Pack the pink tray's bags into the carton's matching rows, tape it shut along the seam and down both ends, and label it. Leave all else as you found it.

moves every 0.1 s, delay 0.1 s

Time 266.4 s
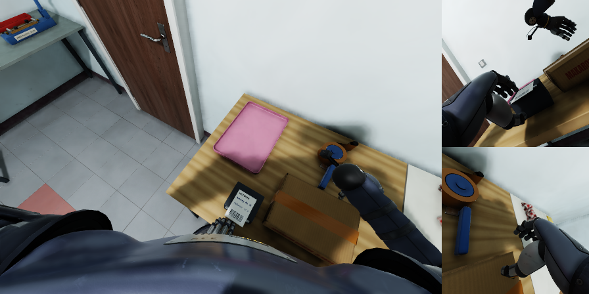C560 R612652292520596481594487532075t516502625i521592625m504591625r488593622l472594608e608606218 L501668262541564565465577446047t515484624i521422626m504422625r487421621l472419609e403621240 E507560

Re492506497
hold
hold
R500500500
R500500497500498500500
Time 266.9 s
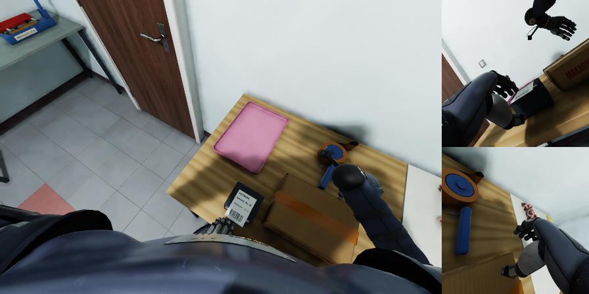C560 R612652292521596481594486532075t516502625i521592625m504591625r488593622l472594608e602610216 L501668262541564565465577446047t515484624i521422626m504422625r487421621l472419609e403621240 E507560

R499499490502491501500
R499498484503484502500
R499498480504481502500
R499499480504481502500
R498500481503481502500
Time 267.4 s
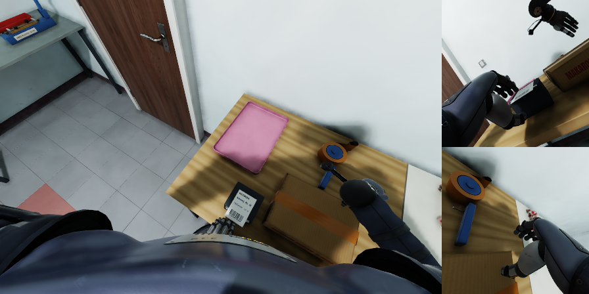C560 R611652287522597488586487549075t516502625i521592625m504591625r488593622l472594608e608601204 L501668262542564565465577446047t515484624i521422626m504422625r487421621l472419609e403621240 E507560

R498500482503481502500e517453471
R499499481504481502500e514451474
R499500481504481502500e506456472
R498500480503481503500e494466469
R498501480503482503500e471485455
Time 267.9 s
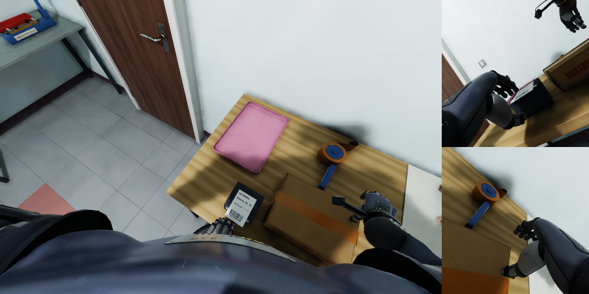C560 R611652277520598502564485575075t516502625i521592625m504591625r488593622l472594608e615577188 L501668262542564565465577446047t515484624i521422626m504422625r487421621l472419609e403621240 E507560

R499501480503482502500e442508444
R499500481503482502500e429520448
R499499483504484502500e438517464
R499499486504485501500e453511478
R500501488503486501500e465508487
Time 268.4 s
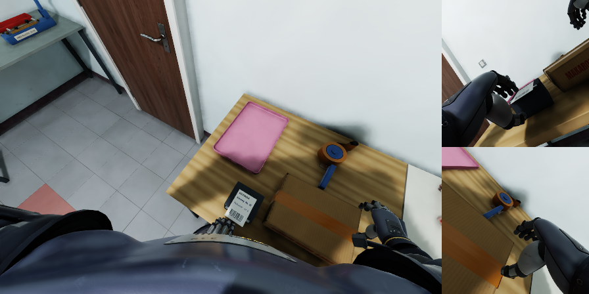C560 R610651268513598513538483591075t516502625i521592625m504591625r488593622l472594608e590578166 L501667262542564565465577446047t515484624i521422626m504422625r487421621l472419609e403621241 E507560

R501501489502487501500e474506491
R500500488502487501500e480504494
R499500487503486502500e484502495
R499501485503485502500e489501497
R499502485503484502500e492502498
